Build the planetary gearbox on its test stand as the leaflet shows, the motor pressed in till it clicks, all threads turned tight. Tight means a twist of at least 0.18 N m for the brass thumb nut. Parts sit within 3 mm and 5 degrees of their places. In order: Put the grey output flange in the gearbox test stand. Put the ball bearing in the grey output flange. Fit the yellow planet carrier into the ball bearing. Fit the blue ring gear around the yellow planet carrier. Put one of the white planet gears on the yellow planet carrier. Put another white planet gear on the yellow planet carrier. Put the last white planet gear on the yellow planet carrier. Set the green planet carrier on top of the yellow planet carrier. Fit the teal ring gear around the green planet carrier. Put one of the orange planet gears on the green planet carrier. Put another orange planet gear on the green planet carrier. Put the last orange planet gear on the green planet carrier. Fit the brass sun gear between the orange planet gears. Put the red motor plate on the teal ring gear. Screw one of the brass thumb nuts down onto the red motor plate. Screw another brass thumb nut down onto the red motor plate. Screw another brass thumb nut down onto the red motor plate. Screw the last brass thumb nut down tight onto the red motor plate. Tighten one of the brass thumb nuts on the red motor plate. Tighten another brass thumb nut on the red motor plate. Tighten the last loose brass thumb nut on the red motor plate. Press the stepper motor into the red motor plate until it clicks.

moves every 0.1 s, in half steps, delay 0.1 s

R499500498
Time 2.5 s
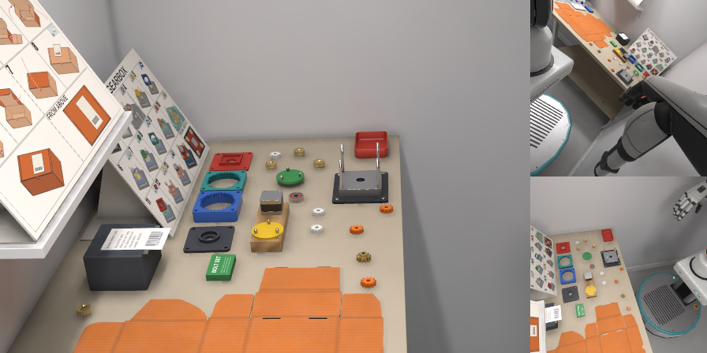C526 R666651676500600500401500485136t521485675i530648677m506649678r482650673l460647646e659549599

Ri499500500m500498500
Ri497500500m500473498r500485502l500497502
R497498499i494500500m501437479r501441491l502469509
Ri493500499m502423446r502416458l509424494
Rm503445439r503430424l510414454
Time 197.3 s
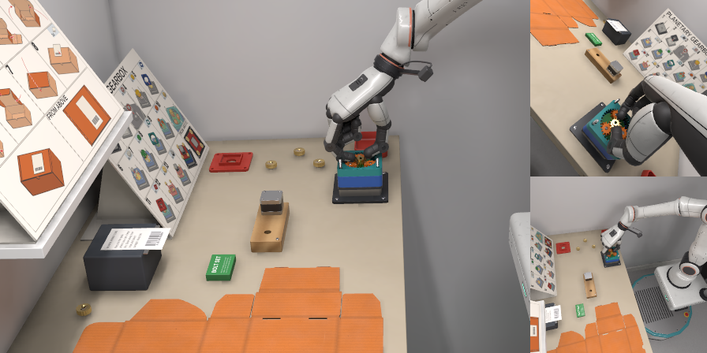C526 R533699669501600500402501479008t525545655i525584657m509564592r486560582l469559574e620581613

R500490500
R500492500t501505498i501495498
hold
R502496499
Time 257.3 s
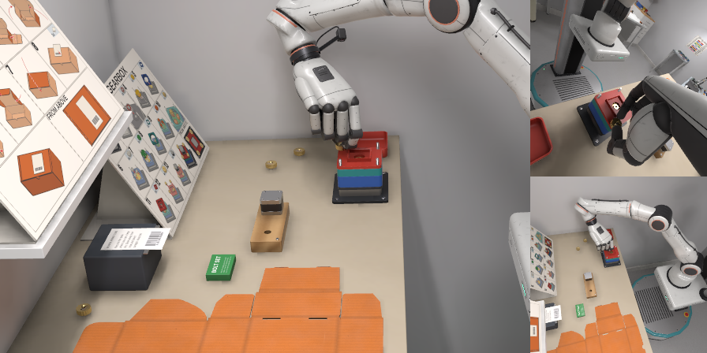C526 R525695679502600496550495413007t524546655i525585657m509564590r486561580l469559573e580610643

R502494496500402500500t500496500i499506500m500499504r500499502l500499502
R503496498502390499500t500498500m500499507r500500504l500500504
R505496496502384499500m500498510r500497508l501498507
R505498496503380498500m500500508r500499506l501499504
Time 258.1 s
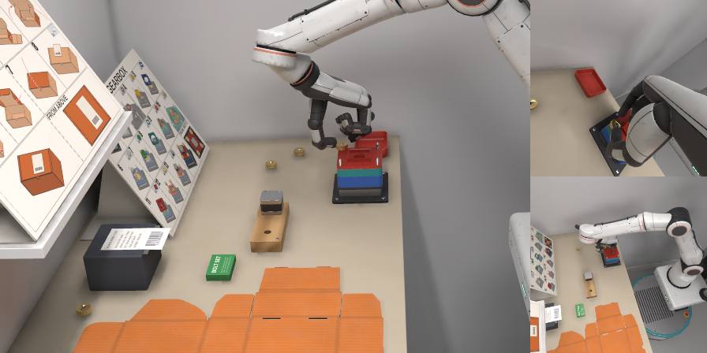C526 R526695679504600501587496550013t525542654i524592657m509562603r486559590l470556581e586594619

R503496500501398502500l500500502
R503500500501402502500r500500501
R503500500501406502500t500502500i501498500m500500501
R502500499502410503500t500505500i501495500
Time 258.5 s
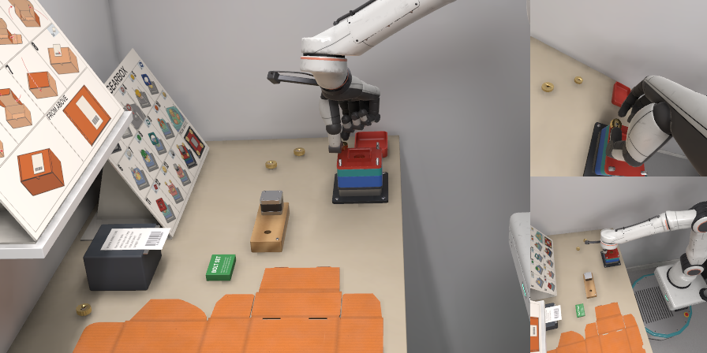C526 R526695680502600503527496596014t525542654i524592657m509562605r486557594l469555584e606584610

R502500499501410504500
R503500500501422504500i500495500
R501498502502456503500t500498500i500499499
Rt499501499i500497498m500500498r500500498l501501498
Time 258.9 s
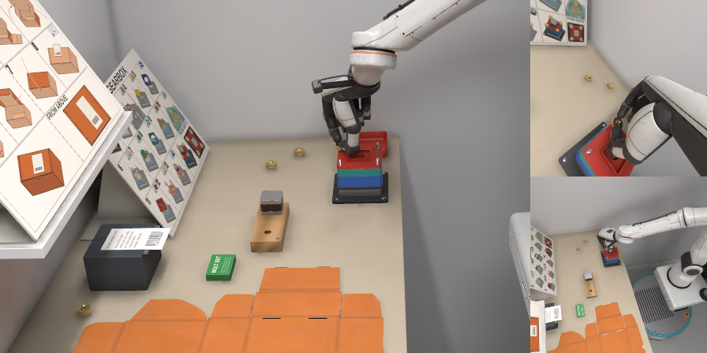C526 R526695680500600504463496593007t525546654i525587657m509562605r486557594l469555585e621580605

Rt500501499m500500496r500500496l501501497
Rt500503499i500496499m500499495r500500496l501501496
Rm500500495r500500496l501501496
Rt500503499m500500495r500500496l501501497
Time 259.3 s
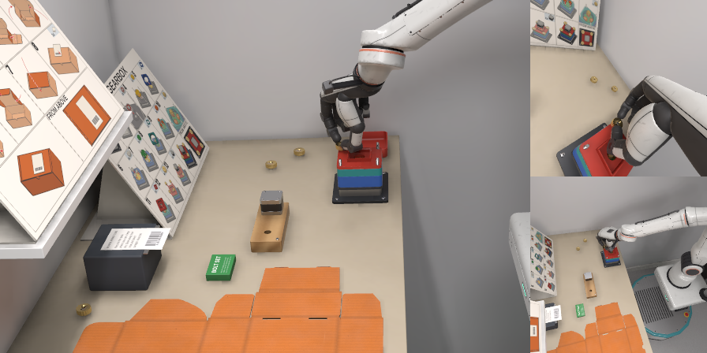C526 R526695680499600505458495591007t524546654i525586656m509562602r486557591l470556582e622580604

R502500499498510501500t500504499m500500496r500500496l500501497
R503500498498544501500i501496499m500500496r500501496l500501497
R503500498499574498500m500500496r500501496l500501497
R500500497500588497500t501504499i501494498m500500496r500501496l500501497
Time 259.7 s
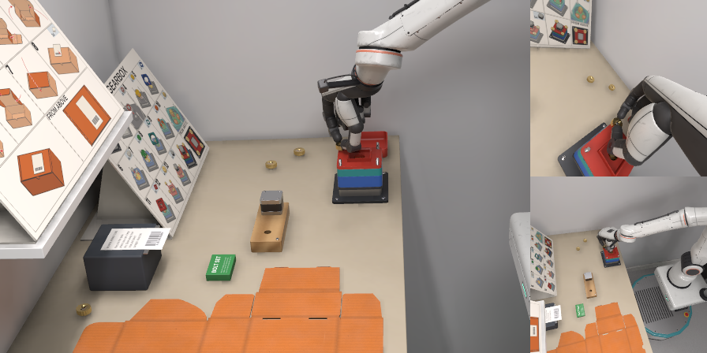C526 R526695680498600504471496596006t524546654i525586656m509562596r486558586l470558577e620580605

R500502497500592497500t501505498i501494497m500501496r499501496l500501497
R500502497499594498500t501507498i501493497l500501497
R500502497499598498500t500508497i501492496m500502498r499502498
R500502497499602498500m500501498r500502498
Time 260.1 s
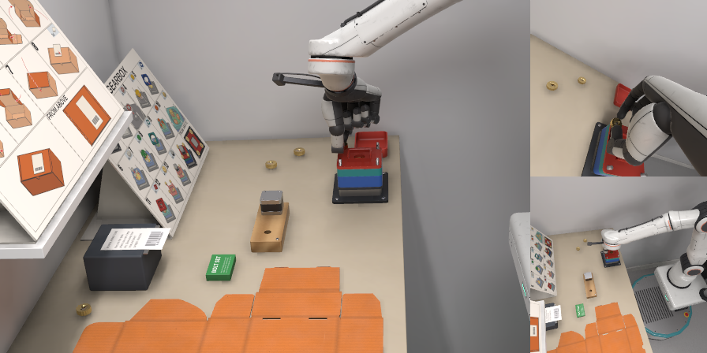C526 R527695680501600504538496592006t525546654i525585657m509563591r486559581l469559573e603584610

R499502498499604498500
R499502498498608497500r500501499
R499502498496612498500
R499502498497616500500
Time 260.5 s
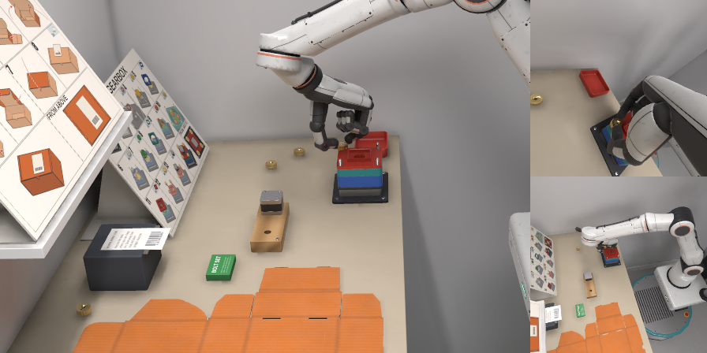C526 R526695679504600502592496538007t525546654i525585657m509564589r486560580l469559572e584596620

R500502500498618501500
R500502500498618501500
R498502501497610502500
R501502502497600502500
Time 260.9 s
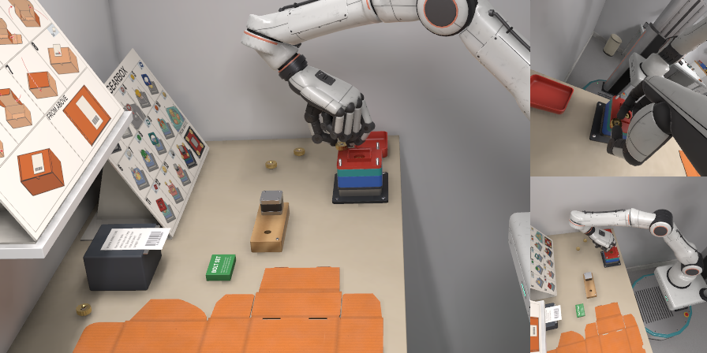C526 R525695678504600499588496453007t525546654i525585657m509564589r486561580l469559572e576609635

R501502502497586502500t500506498i501494497
R501500502497554502500t500502499i500498499
R502498499498512504500t500499500i500501500
R503496498500466503500
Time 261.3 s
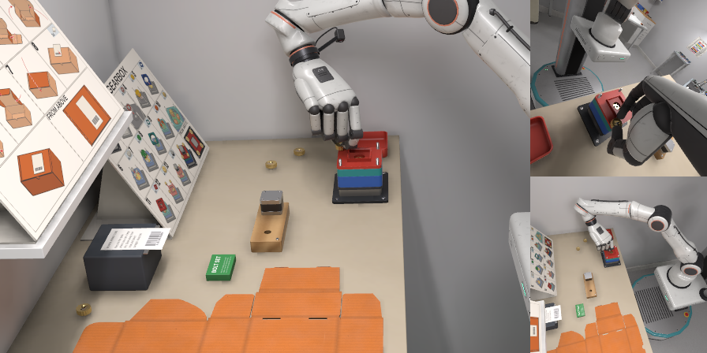C526 R525695679503600496545495411007t524546654i525585657m509564589r486561580l469559572e580611643

R503494498500430503500t500498500i499503500
R502494496501410502500t500495500i499506500m500499504r500499502l500499502
R503496498502396499500t500497500m500499507r500497504
R505496496502384499500m500499508r500497508l501497507
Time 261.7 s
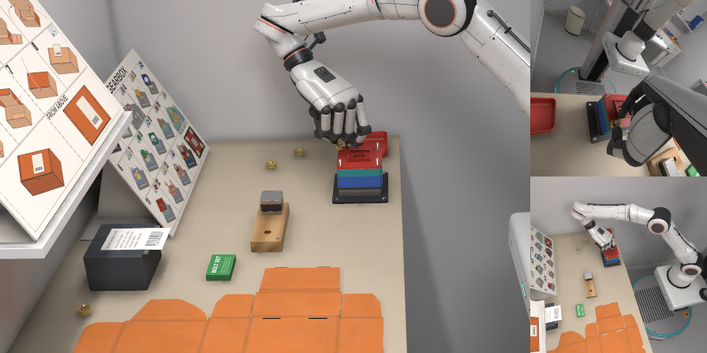C526 R525695679502600497578496438011t524543654i525588657m509563590r486560580l469559573e577610638

R506498498503382498500m499500509r500499506l501499504
R504496499503382498500m499500508r500499504l502497505
R503496500503386498500m500500507r500500503l501498504
R503494500503388498500m500500503r500500503l501498504
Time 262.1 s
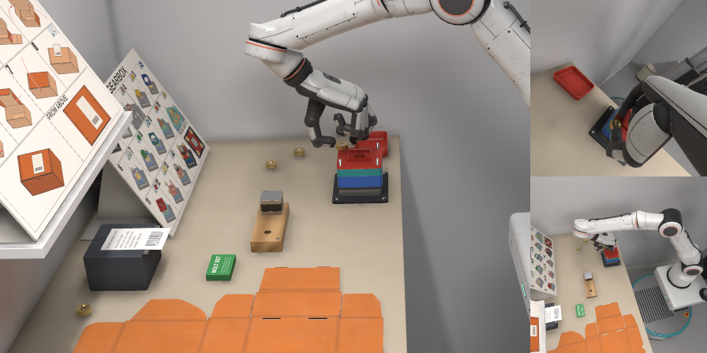C526 R526695679503600500598497521014t524542654i524592657m509562601r486558587l469556579e581599624

R503496500502392499500m500500502r500500503
R503496500501396502500r500500503l500500502
R503498500501400502500r500500503l500501502
R502498499502404503500m500500501
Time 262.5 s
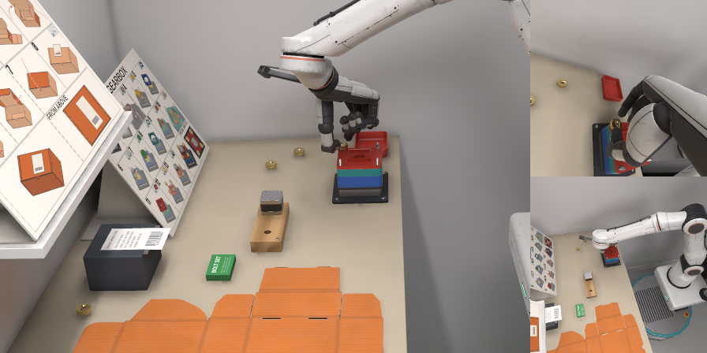C526 R526695680503600502552496585014t524542654i524592657m509562605r486557591l470554583e598587612

R500500500502408503500t500505500i500495500
R501500502502410503500
R503500500500414503500i501495500
R503498500501440504500t500498500
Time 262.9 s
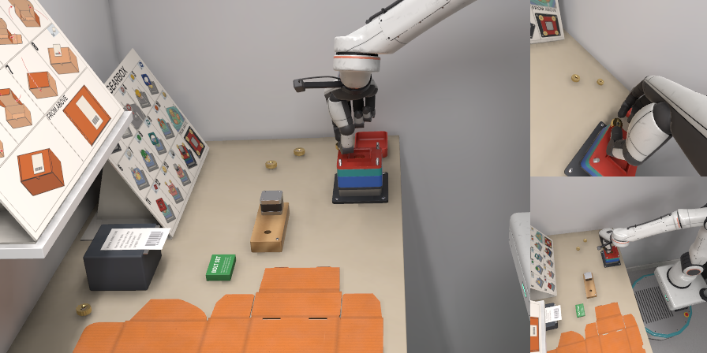C526 R526696680501600504484496599009t524545654i525589657m509561605r486557593l470555584e616581606

R501498502501476504500t500500499i500497498m500500499r500500499
R502498499501522502500t500501499i500497498m500500496r500500497l501501497
R502498499501562502500t500503499i500496498r500500496
R500500497501582502500m500500496r500500496l501501497
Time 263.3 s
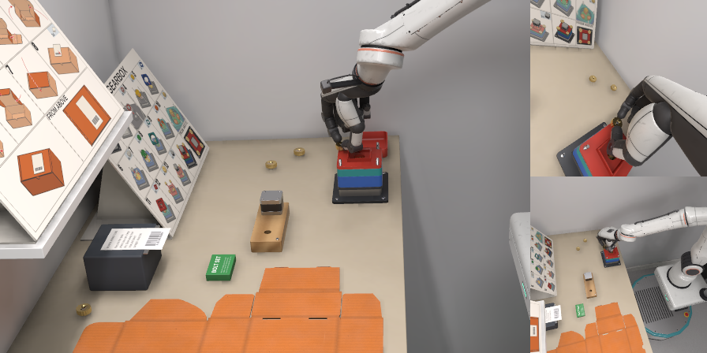C526 R526695680499600504465496594007t524545653i525586656m509562604r486557592l470555584e621580605

R500502497500590500500t501503499i501496499m500500496r500501496l500501497
R499500498499594498500t501504499m500500496l500501497
R499500498500596497500t502505499i501496499m500500496r500501497l500501497
R498502497500600497500t502507498i501495498m500501497r499501497l500501497
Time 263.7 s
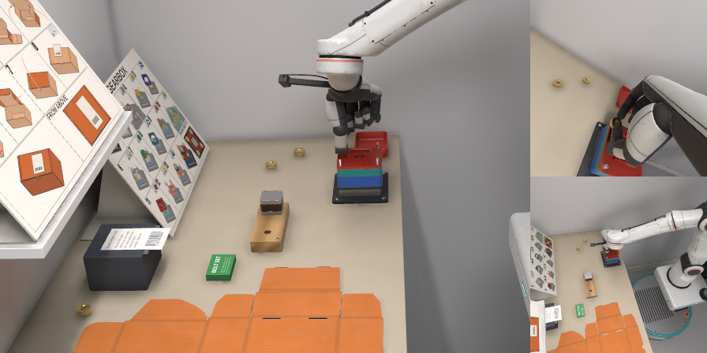C526 R527695680500600504529496596006t524545654i526584656m509562598r486558587l470557579e606583609

R498502497498604497500t502508498m500501497r499501497
R497502500496608498500t502508497i501494497m500501497r500501497l500500498
R498502501497612500500t502509497i501493497m500501497r500501497l501500498
R498502501499614498500i501492497m500501497r500501497l501501498
